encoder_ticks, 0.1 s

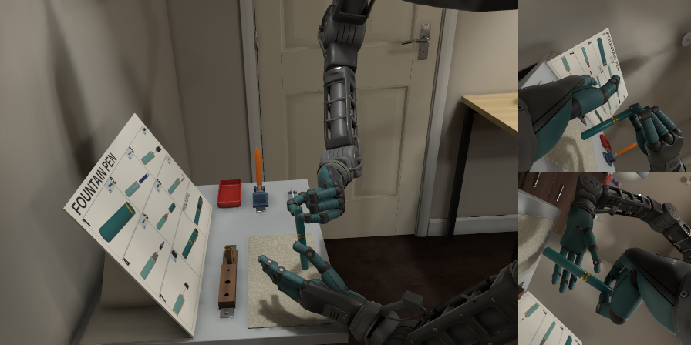R joints 10 43 -89 95 -143 -43 77, 252 -5 152, 88 47 -2, -46 88 13, 2, tips 17 33 107, 19 56 108, 7 45 63, -10 44 56. L joints -15 14 -42 54 -1 70 96, 227 24 93, 12 -96 25, -99 -14 -7, 34, tips 70 -84 87, 23 -135 105, 4 -131 120, -16 -109 120. Torso joints 575. Base. Camera 309 643 559, 0 -90 -44, -100 3 -6
2157,2540,1036,3134,425,1554,2926,2,17,33,107,19,56,108,7,45,63,-10,44,56,1874,2210,1575,2668,2036,2850,3144,34,70,-84,87,23,-135,105,4,-131,120,-16,-109,120,575,0,0,2048

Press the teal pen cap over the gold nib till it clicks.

2157,2540,1036,3134,425,1554,2926,0,20,50,97,23,37,94,7,45,63,-10,44,56,1875,2210,1575,2668,2036,2850,3144,27,64,-102,72,26,-139,101,5,-151,104,-17,-138,104,575,0,0,2048
